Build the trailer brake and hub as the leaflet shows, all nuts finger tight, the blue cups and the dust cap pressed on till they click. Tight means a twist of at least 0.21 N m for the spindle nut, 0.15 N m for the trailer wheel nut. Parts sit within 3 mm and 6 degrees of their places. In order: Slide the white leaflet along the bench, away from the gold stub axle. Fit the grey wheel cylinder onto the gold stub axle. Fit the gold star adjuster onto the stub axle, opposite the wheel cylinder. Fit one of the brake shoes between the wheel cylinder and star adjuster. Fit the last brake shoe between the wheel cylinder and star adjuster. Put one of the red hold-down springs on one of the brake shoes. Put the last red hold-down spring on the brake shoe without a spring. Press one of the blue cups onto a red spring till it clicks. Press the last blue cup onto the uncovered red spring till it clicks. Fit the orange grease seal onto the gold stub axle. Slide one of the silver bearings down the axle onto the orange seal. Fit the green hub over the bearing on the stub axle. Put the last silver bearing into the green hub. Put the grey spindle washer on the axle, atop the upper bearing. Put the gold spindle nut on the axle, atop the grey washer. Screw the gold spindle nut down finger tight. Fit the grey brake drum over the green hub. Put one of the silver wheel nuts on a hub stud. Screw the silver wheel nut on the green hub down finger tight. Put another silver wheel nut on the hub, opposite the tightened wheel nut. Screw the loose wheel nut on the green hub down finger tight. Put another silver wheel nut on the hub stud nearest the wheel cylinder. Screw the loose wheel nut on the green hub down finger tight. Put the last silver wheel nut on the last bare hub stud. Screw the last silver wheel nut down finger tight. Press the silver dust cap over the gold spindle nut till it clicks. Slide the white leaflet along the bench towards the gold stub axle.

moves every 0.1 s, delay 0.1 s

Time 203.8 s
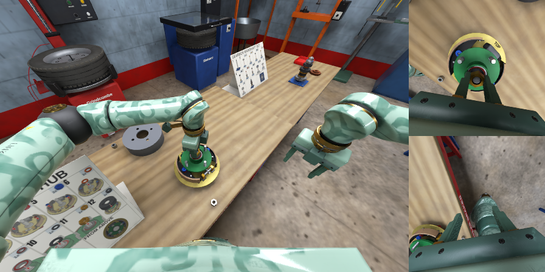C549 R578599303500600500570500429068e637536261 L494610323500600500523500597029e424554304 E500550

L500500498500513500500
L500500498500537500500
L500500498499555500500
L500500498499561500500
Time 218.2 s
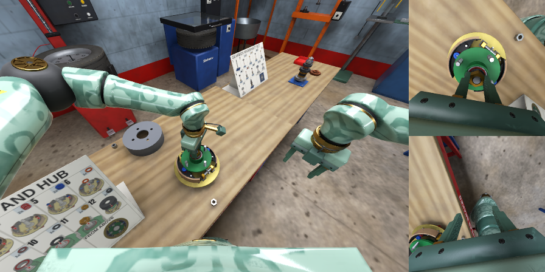C549 R578599303500600500570500429068e637536262 L495611323501600500456500410029e428531307 E500550

L499499499500559501500
L499499499500559501500
L499499499500560501500
L499499499500560501500
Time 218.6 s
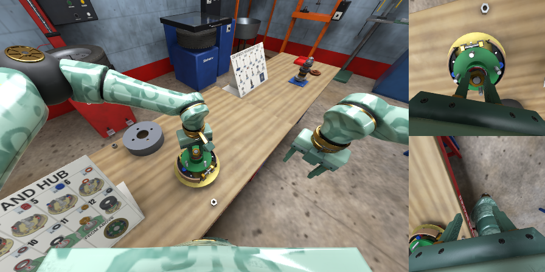C549 R578599303500600500570500429068e637536262 L495611323501600499406500466029e430527307 E500550

L499499500500559501500
L499499500500559501500
L499499500501556501500
L499499500501535501500
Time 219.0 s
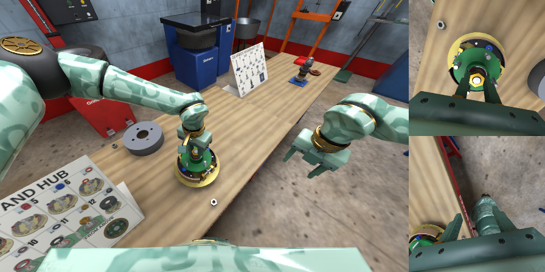C549 R578599303500600500570500429068e637536262 L494611323500600499413501550029e432524307 E500550

L500499499501513500500
hold
hold
L500499499501500500515
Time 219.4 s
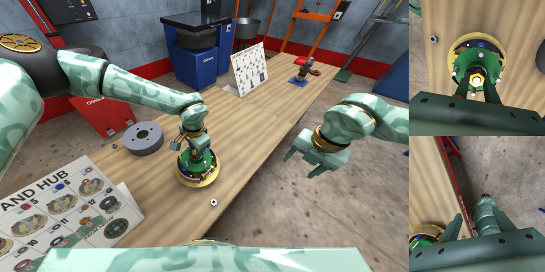C549 R578599303500600500570500429068e637536261 L494611323500600499433501574029e432523307 E500550

hold
hold
hold
L500500501500496500500
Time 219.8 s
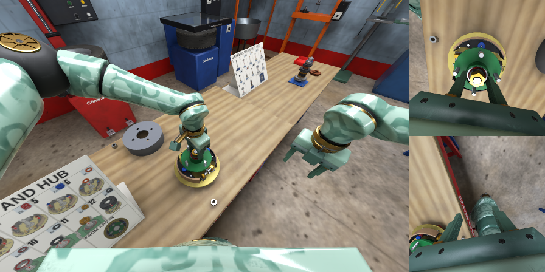C549 R578599303500600500570500429068e637536262 L494611323500600500433500575044e432523307 E500550

L500500500500476500500
L500500499500454500500e497509501
L500499499500443500500
L500500500500440500500
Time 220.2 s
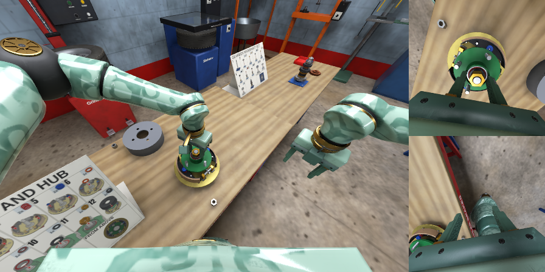C549 R578599303500600500570500429068e637536262 L494611323500600500408500538044e431524307 E500550

L500500500500440500500
L500500499500441500500
L500499500501441500500
L500500500501441500500
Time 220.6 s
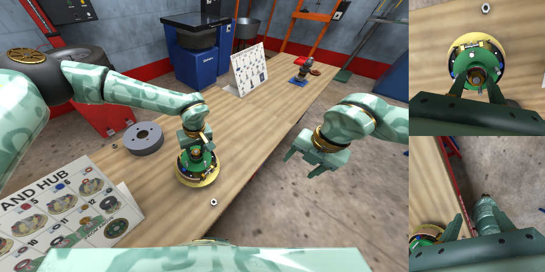C549 R578599303500600500570500429068e637536262 L494611323500600499411499454044e430528307 E500550

L500500500501441499500
L500500500500440499500
L500500500500440500500
L500500500500441500500
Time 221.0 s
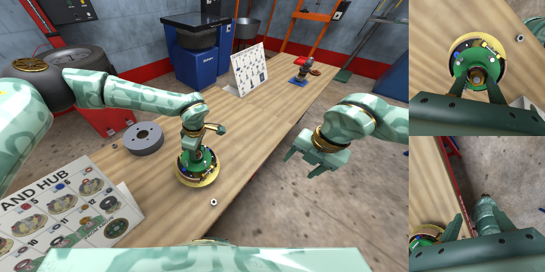C549 R578599303500600500570500429068e637536262 L495611323500600500468500405044e428532307 E500550

L500499500501441500500
L499499500501441500500
L499500499500441500500
L500500499500441500500
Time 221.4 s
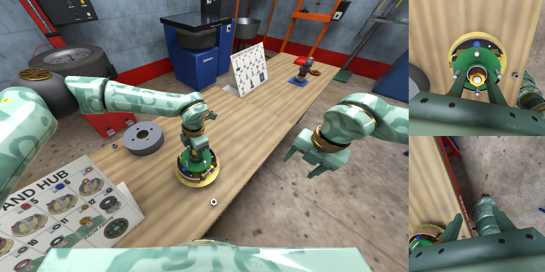C549 R578599303500600500570500429068e637536262 L494611323500600500552500415044e427536307 E500550

L500500499501440500500
L499500500501440500500
L499500500500441500500
L500500500500441500500
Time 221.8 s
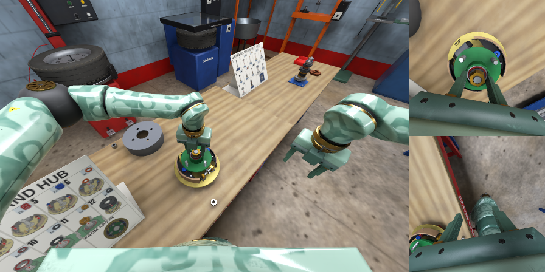C549 R578599303500600500570500429068e637536262 L494611323500600500600500496044e425542306 E500550

L500500499501441500500
L500500499501441500500
L499500499500441500500
L499500499500445500460
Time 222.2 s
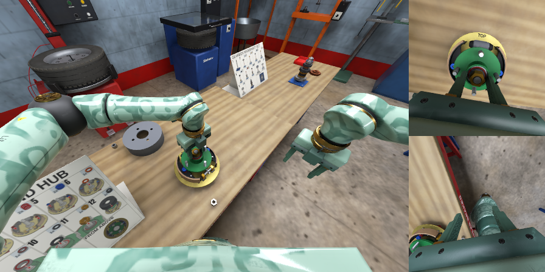C549 R578599303500600500570500429068e637536262 L494611323500600500575500566044e425548305 E500550

L500500499500465500460
L500500498500486500468
L500499498500498500500
L500499498500505500500
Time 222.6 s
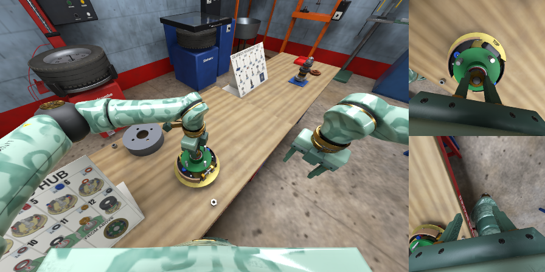C549 R578599303500600500570500429068e637536261 L494611323500600500530500595030e424552304 E500550

L500499499500525500500
L500500499499547501500
L500500499500558501500
L500500499500560500500e501487502
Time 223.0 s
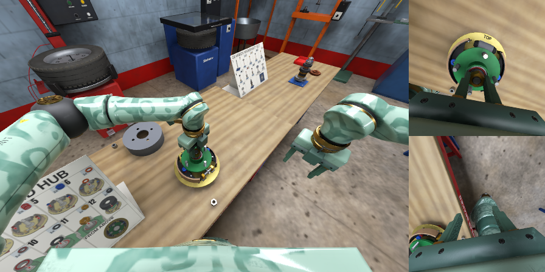C549 R578599303500600500570500429068e637536262 L494611324500600500569500573030e425549305 E500550

L500499498499560500500
L499499498499560501500
L499499498500560501500
L499499498500560501500
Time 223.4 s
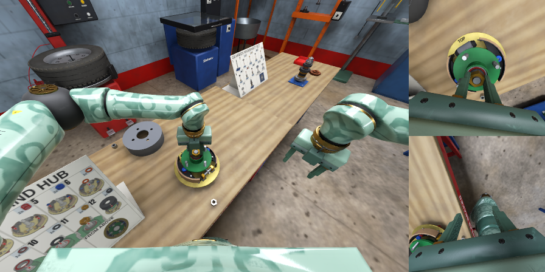C549 R578599303500600500570500429068e637537261 L494612324500600500600500494029e425543306 E500550

L499499498499560501500
L499499498499560501500
L499499498500560501500
L499499498500560501500
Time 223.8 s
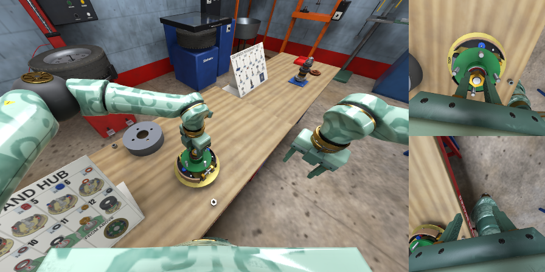C549 R578599303500600500570500429068e637537262 L495612324501600500568499426029e427538307 E500550

L498499499500560501500
L498499499500560501500
L498499499500560501500
L498499499500559501500
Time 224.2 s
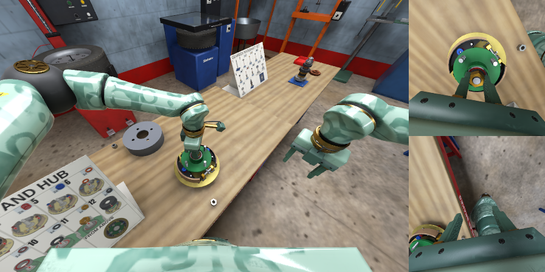C549 R578599303500600500570500429068e637537262 L495612323501600500487500401029e428533307 E500550

L498499499500559501500
L498499499500560501500
L498499500501560501500
L498499500501560501500
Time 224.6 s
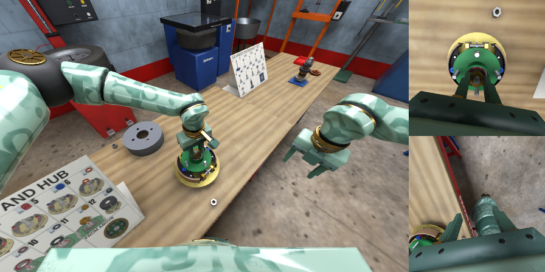C549 R578599303500600500570500429068e637537262 L495612323501600499410500456029e430528307 E500550

L498499500500560501500
L499499500500560501500
L499499500500559501500e503496500
L499499500500555501500
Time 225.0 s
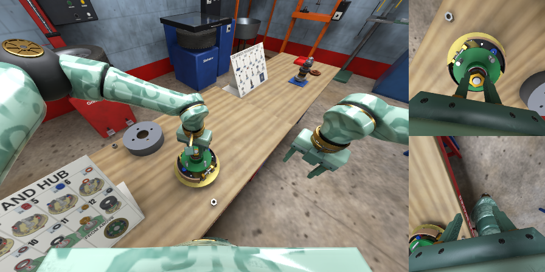C549 R578599303500600500570500429068e637536262 L494612323500600499409501541029e431525307 E500550

L499499500500535501500
L499499500500513500500
hold
hold
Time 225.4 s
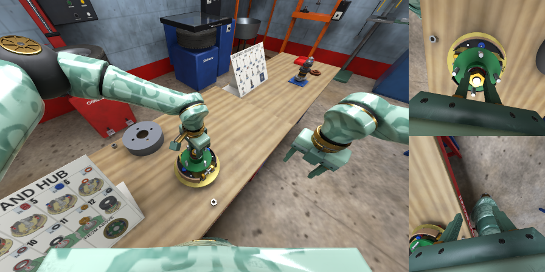C549 R578599303500600500570500429068e637536262 L494611323500600499433501574029e432524307 E500550

L500499500500500500515
hold
hold
hold
L500500499500496500500
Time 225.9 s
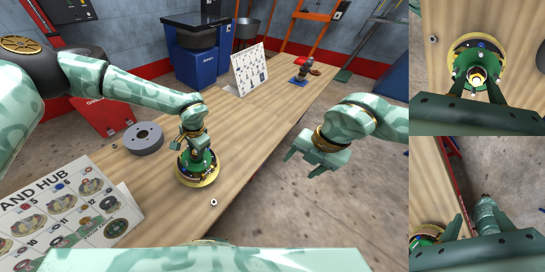C549 R578599303500600500570500429068e637536261 L494611323500600499433501574044e432524307 E500550

L500500499501476500500
L500499499501454500500
L500499499500443500500
L500500500500441500500
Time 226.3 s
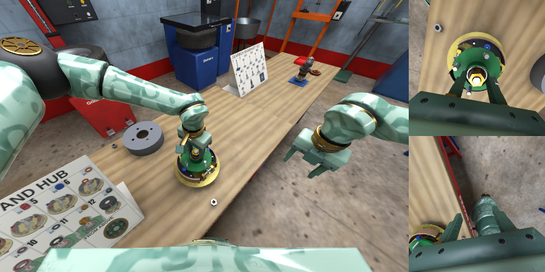C549 R578599303500600500570500429068e637536262 L494611323500600500412500548044e431525307 E500550

L500500500500441500500
L500500500500440500500
L500500500500440500500
L500500500501441500500
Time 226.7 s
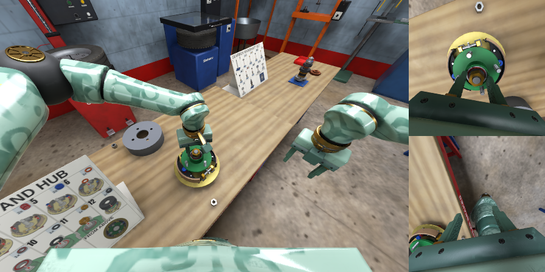C549 R578599303500600500570500429068e637536261 L494611323500600500403500474044e430528307 E500550

L500499500501441500500
L500499500501441499500
L500500500501441499500
L500501499500441500500
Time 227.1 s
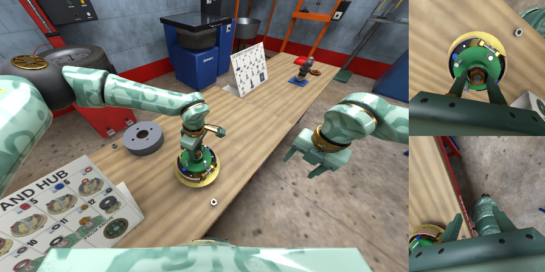C549 R578599303500600500570500429068e637536261 L494611323500600500468500405044e429531307 E500550

L500500500500440500500
L499500500500440500500
L499499500501441500500
L500499499501441500500
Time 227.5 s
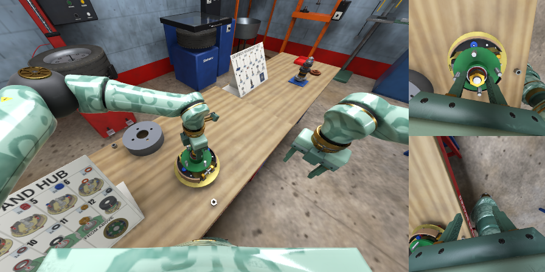C549 R578599303500600500570500429068e637536261 L494611323500600499552500415044e427536307 E500550

L500500499501441500500
L499500499500441500500
L499500499500441500500
L499500500501440500500
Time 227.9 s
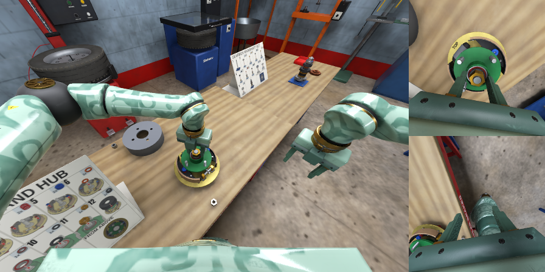C549 R578599303500600500570500429068e637536261 L494611323500600500599500485044e426541306 E500550

L500500499501440500500
L500500499500441500500
L500500499500441500500
L500500499500445500460
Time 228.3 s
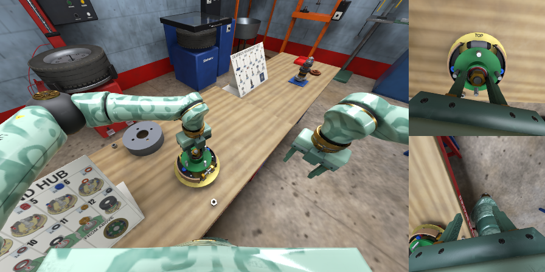C549 R578599303500600500570500429068e637536261 L494611323500600500582500558044e425547305 E500550

L500500499500465500460
L500499499500487500466
hold
L499500499500505500500
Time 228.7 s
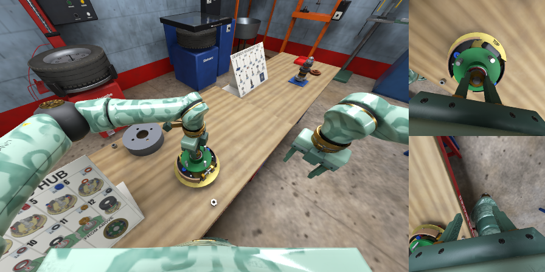C549 R578599303500600500570500429068e637536261 L494611323500600500531500595030e424551304 E500550

L499500499500525500500
L499500499500547500500
L499500499500558501500
L499500499500561501500
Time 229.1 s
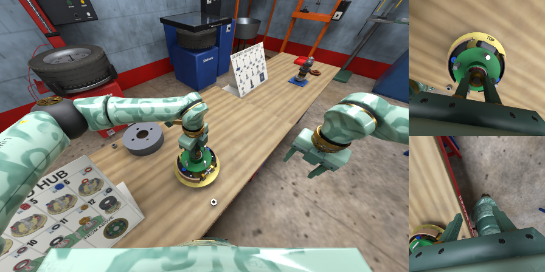C549 R578599303500600500570500429068e637536261 L494611323501600500560500580030e424549305 E500550

L499500499500562501500
L499499499500562501500
L499499498500561501500
L499499498500561501500
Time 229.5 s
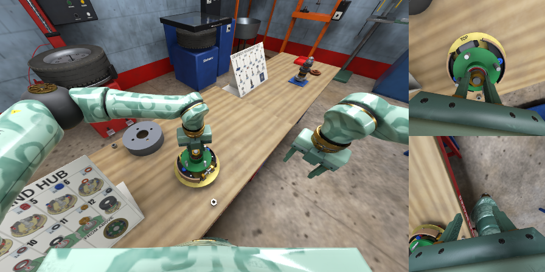C549 R578599303500600500570500429068e637536261 L494611324500600500599500515029e425542306 E500550

L499499498500561501500
L499499498500561501500
L499499498500561501500
L498499499500561501500e503490500
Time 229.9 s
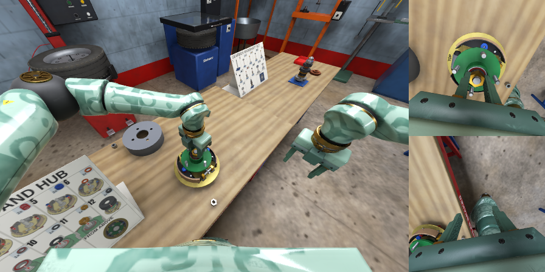C549 R578599303500600500570500429068e637536261 L495611323501600500567500426029e427537307 E500550

L498499499500562501500
L498499499500562501500
L498499499500561501500
L498499499500561501500
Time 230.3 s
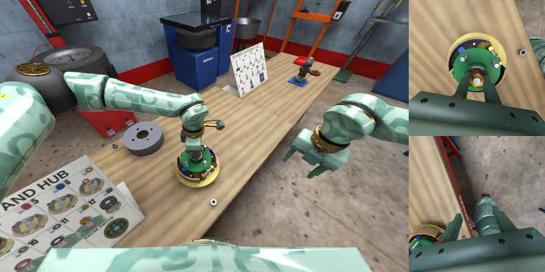C549 R578600303500600500570500429068e637537262 L495612323501600500496500400029e428533307 E500550

L498499499501561501500
L498499500501561501500
L498499500501561501500
L498499500500557501500
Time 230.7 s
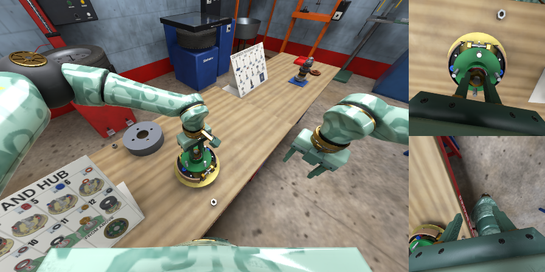C549 R578599303500600500570500429068e637537262 L495612323501600499415500448029e430529307 E500550

L498499500500537501500
L499499500501516501500
hold
hold
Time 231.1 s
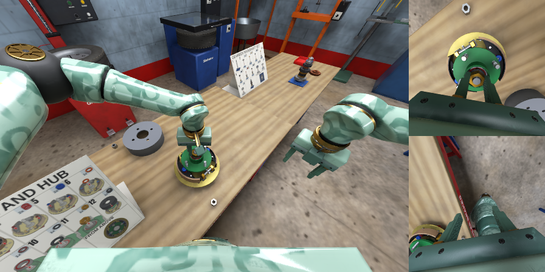C549 R578599303500600500570500429068e637537262 L494612323500600500400500498029e431526307 E500550

L499499500500502500515
hold
hold
hold
